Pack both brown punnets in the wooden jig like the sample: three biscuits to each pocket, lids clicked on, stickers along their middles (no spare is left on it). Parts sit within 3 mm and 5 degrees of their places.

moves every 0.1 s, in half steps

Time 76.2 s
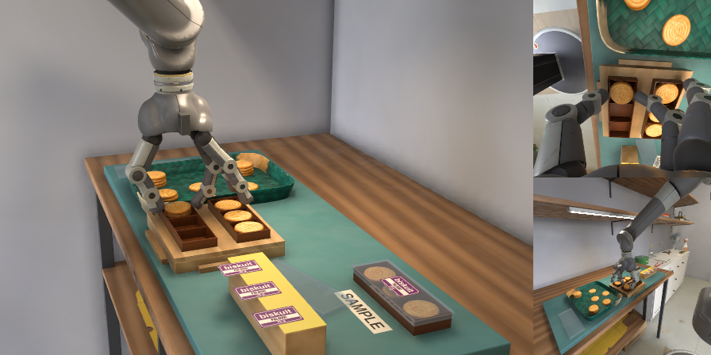C519 R464599505499600500593501537045t500464676i530606670m500532678r470605671e400473457

Rt500498500i500505497m500503500r500506497
Rt500498500i500512492m500503500r500512492
R499496502500498500500i500513491r500514490
R499482508500494500500i500511492r500512491
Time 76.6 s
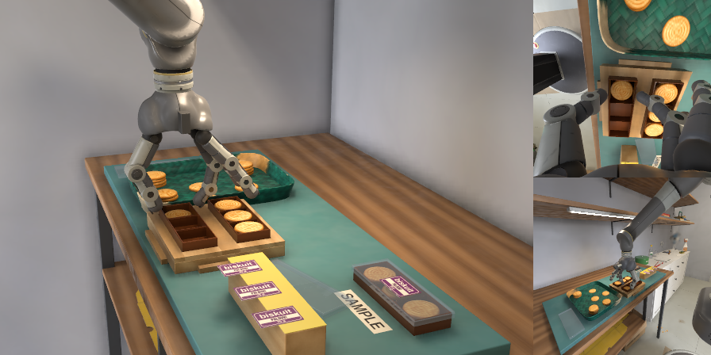C519 R464598505499600499592501538051t500462676i530617663m500536678r470618663e400473457

R493476525500484500500i500508494r500508493
R485484557500466500500i500505496r500505496
R480494583500448500500i500503498
R474504598500438500500
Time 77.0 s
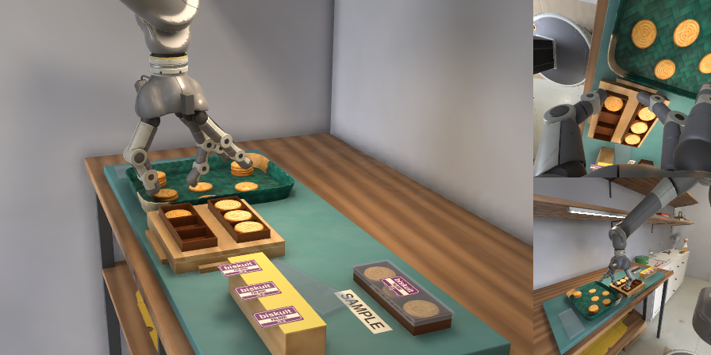C519 R460594519499600499576501564051t500462676i530625657m500536678r470625657e400474459

R474512602501436498500
R473518600503438499500i500501499
R477522586502446501500
R485524559500464500500
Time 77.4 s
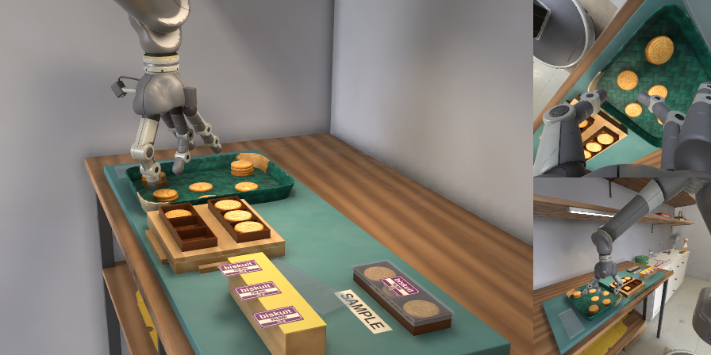C519 R454597538500600499545501589051t500462676i530623659m500536678r470625657e406479469

R492522533502480501500
R497514512503492499500
R500504500503498499500
hold
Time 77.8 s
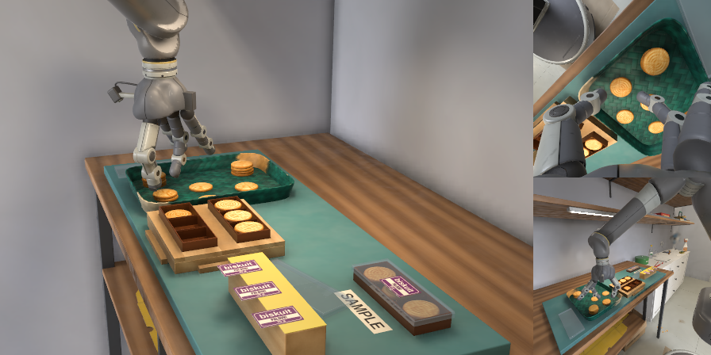C519 R453600542500600500536500593051t500462676i530623658m500536678r470625657e407481471

hold
hold
R499516497
R499530497
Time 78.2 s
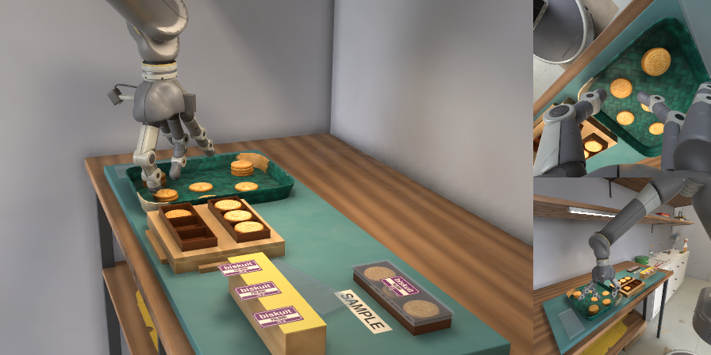C519 R453602542500600500536500593051t500462676i530623658m500536678r470625657e408481471

R498536499
R498532499
R498518499
hold
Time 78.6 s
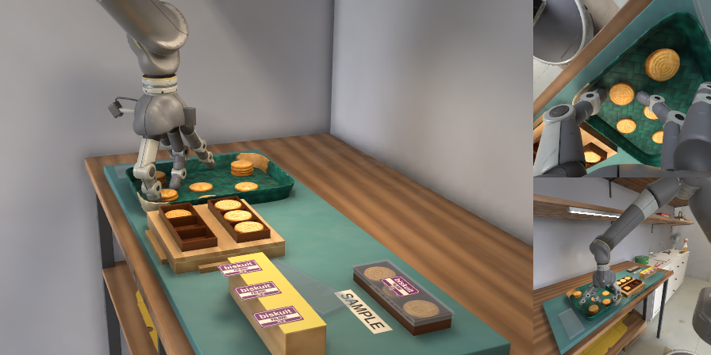C519 R453607542500600500536500593051t500462676i530623658m500536678r470625657e409482473

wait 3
Rt500504500m500496500
hold
Rt500504500m500496500
Rt500504500m500496500
Rt500504500m500496500
Rt500504500m500496500
Rt500501500i500501499m500498500
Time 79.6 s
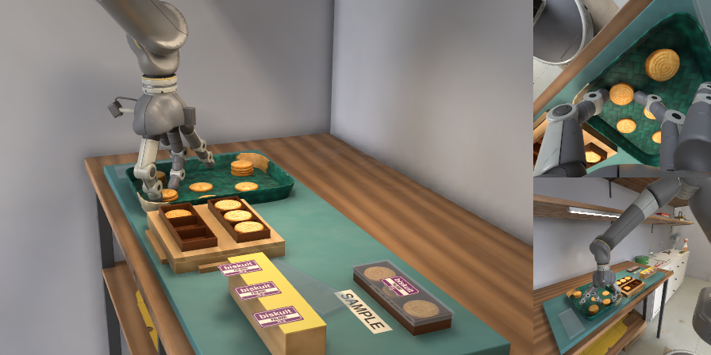C519 R453607542500600500536500593041t500466676i530623658m500531678r470625657e409482473

Rt500503499i500498502m500495498r500496503
Ri500495504r500494505
Rt500504499i500494505m500494499r500493506
Ri500495504r500492506
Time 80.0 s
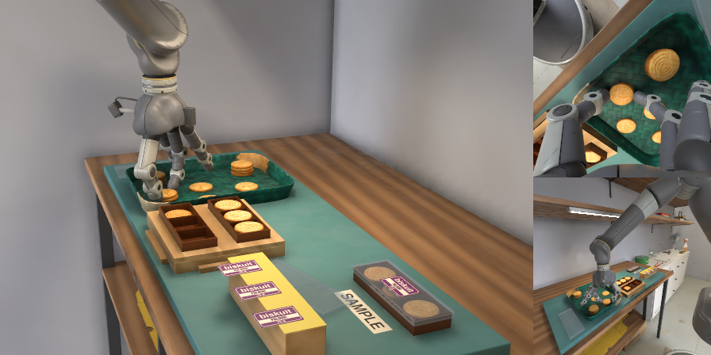C519 R453607542500600500536500593039t500467676i530617664m500529677r470619662e409482473

Rr500493505
R501490498500502500500i500499500
R503470493500504500500t500504499r500495503
R509452471500518500500r500494504
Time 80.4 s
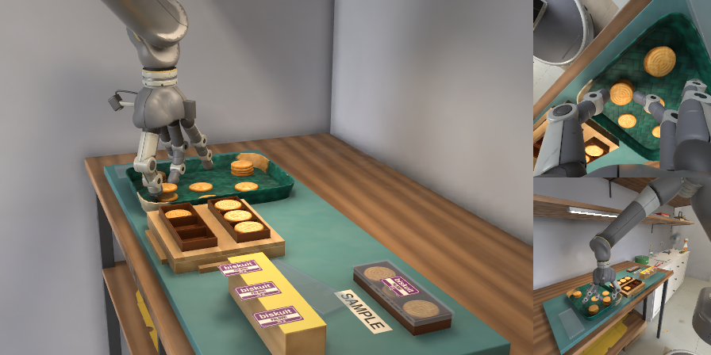C519 R453602541500600500539500592038t500467675i530609669m500529678r470610668e408481472

R517448438498540499500
R525458410498556499500
R528474399500564500500
R528488399499564502500
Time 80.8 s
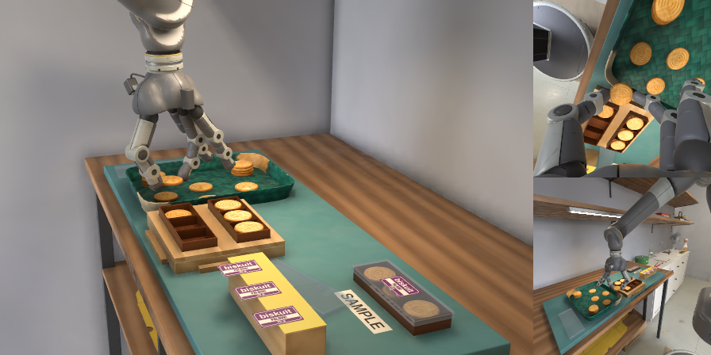C519 R459594521501600500574499567038t500467675i530608670m500528678r470607670e401475461

R526498402499562502500
R523508420498552499500
R514512445498536499500
R509512469497520501500
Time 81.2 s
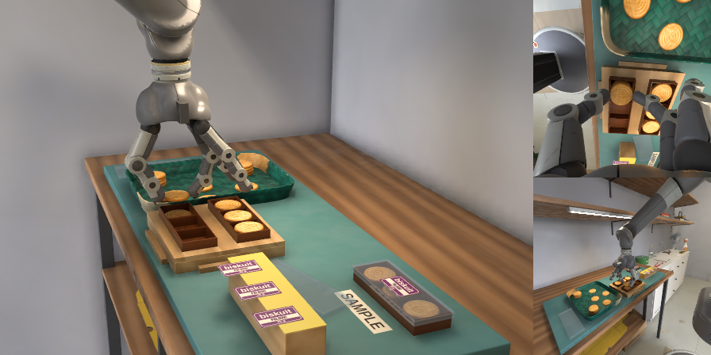C519 R463595506500600500593500537037t500468675i530608670m500528678r470607671e398472456

hold
R501504498500500500500
hold
hold
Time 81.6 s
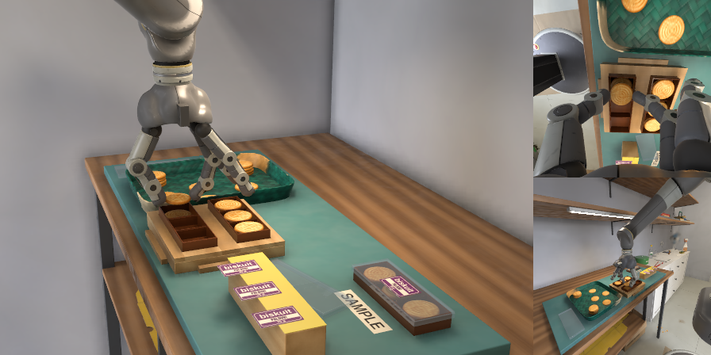C519 R464595505500600500593500536037t500468675i530608670m500528678r470607671e398472455

hold
R499514502
R499526502500498500500
R499520502
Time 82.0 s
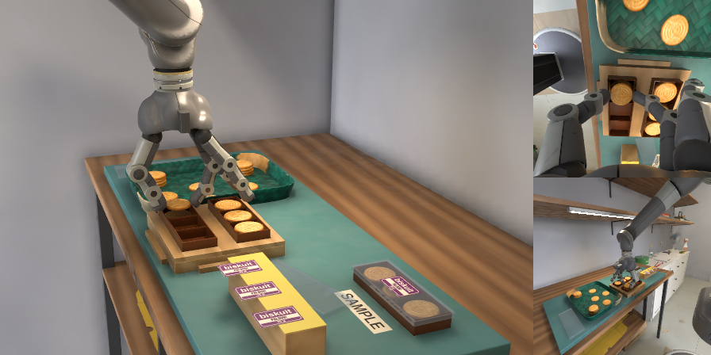C519 R464598505500600500593500537037t500468675i530608670m500528678r470607671e399473456

R500508500
hold
hold
hold
Rt500502500i500503498m500498500r500499500
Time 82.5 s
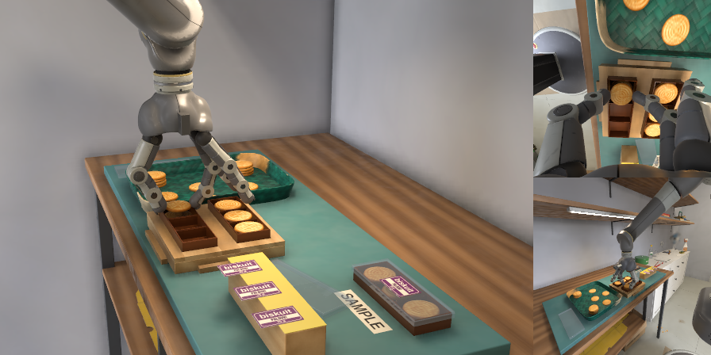C519 R464599505500600500593500537037t500468675i530608670m500528678r470606671e400473457

Rt500499500i500501500m500500501r500499500
Rt500498500m500502500r500501500
Rt500497500m500503500r500501500
Rt500496500i500499501m500504499
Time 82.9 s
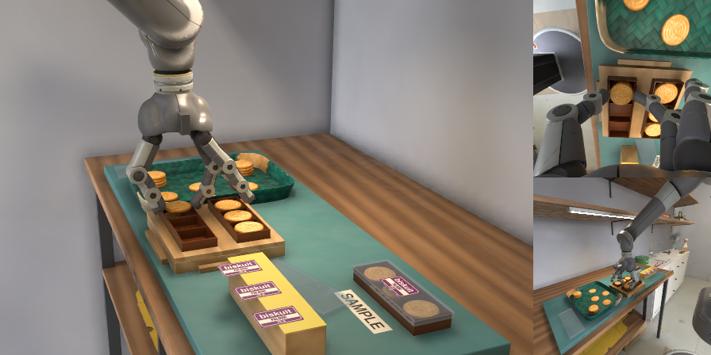C519 R464599505500600500593500537042t500466675i530609670m500530678r470607671e400473457

Rt500495500i500504497m500506500r500504497
Rt500497500i500510493r500511492
Rt500498500i500511492r500513490
Ri500511491m500502500r500512491
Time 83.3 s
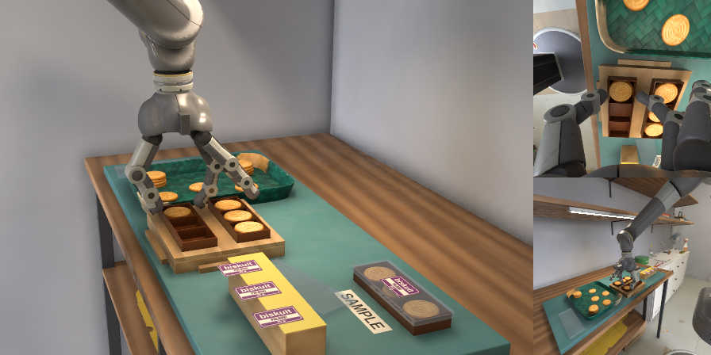C519 R464599505500600500593500537050t500462675i530618663m500535678r470618663e400473457

Ri500507494r500508494
R498494505500502500500i500505496r500505496
R496478514500506500500i500505496
R488474536500518500500
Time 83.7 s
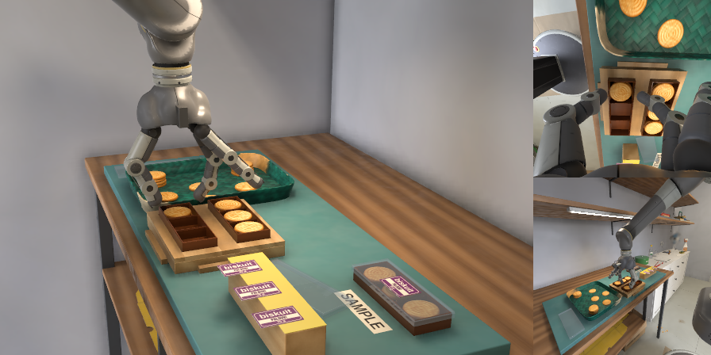C519 R463595508500600500594500533051t500462675i530624658m500536678r470624657e399473456

R477482571500534500500
R469492598500546500500
R465500612500552500500i500502498
R463504617500556500500
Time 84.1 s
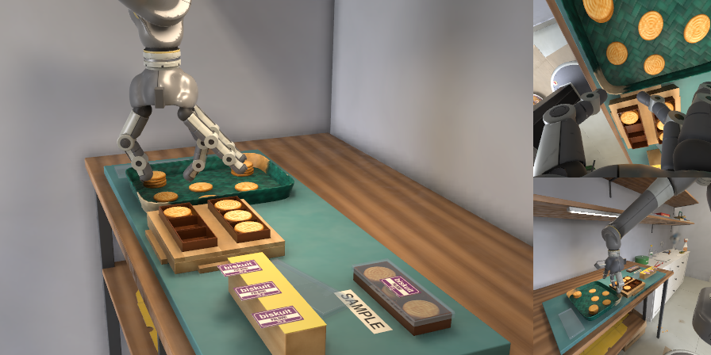C519 R456593529500600499600500497051t500462675i530623659m500536678r470624657e399475464

R463508617502556501500
R464514615502556501500
R464518609502554501500i500503497
R471522588503542499500
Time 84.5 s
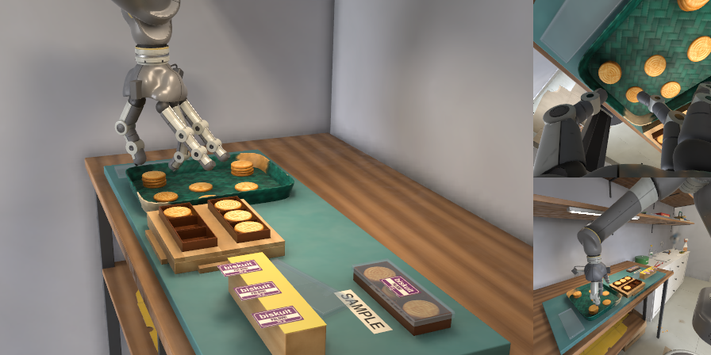C519 R448596551499600499592501461051t500462675i530623659m500536678r470624657e400481479

R480524559503528499500
R491520531503516499500
hold
hold
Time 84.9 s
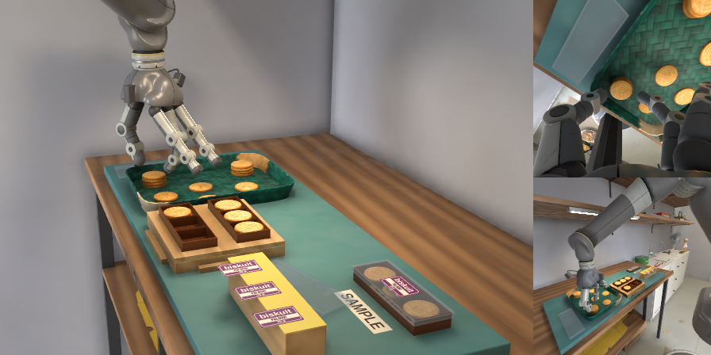C519 R445599560500600500586500448051t500462675i530622659m500536678r470624657e400485485

R501500498500500500500
hold
hold
hold
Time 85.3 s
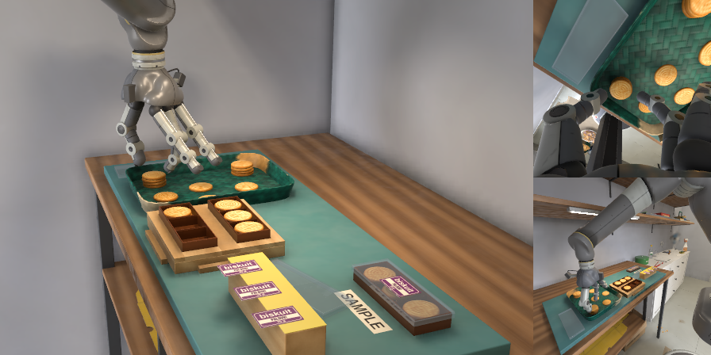C519 R445599560500600500585500448051t500462675i530622659m500536678r470624657e400485485

R498518499
R498532499
R500536500500498500500
R501530498
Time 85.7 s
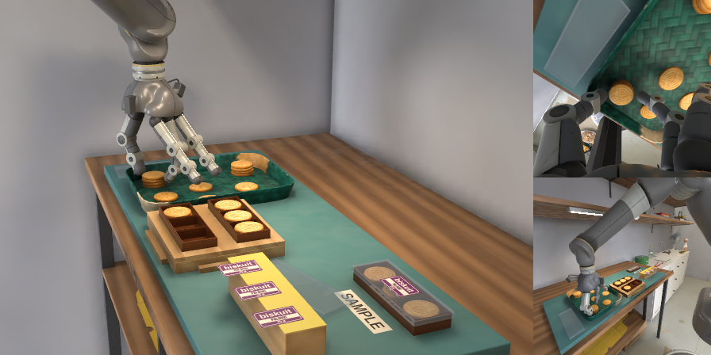C519 R445604560500600500586500449051t500462675i530622659m500536678r470624657e401486487

R501518498
Rt500499501
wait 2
Rt500499500
hold
Rt500498500
hold
Rt500504500i500502498m500496500
R497504501t500505500m500495500
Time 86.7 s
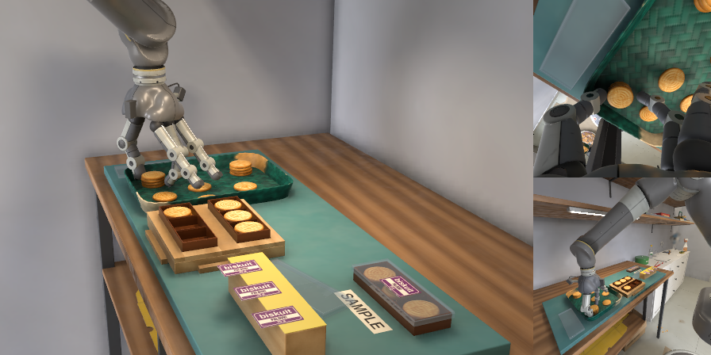C519 R445606560500600500586500449051t500462676i530622659m500536678r470624657e401487488

Rt500505500m500495500
Rt500505500m500495500
Rt500505500m500495500
Rt500502499i500502498m500496499r500499500
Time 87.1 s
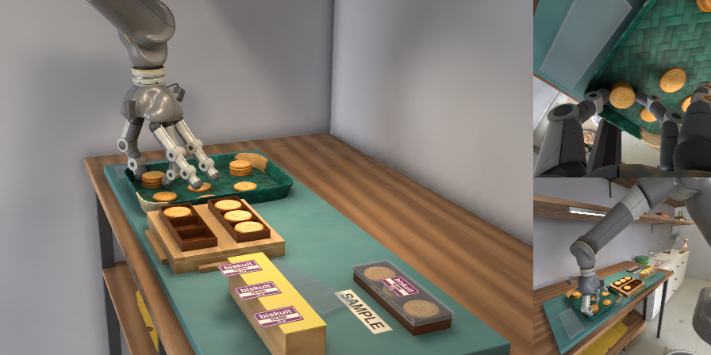C519 R445606560500600500586500449041t500467676i530621660m500531678r470624657e401487488

R500498500t500503499i500499501m500494498r500496504
R503480493500498500500t500505499i500496503m500492498r500493506
R507460479500492500500i500496503m500493499r500492506
R516454444500480500500i500496503m500494499r500492506
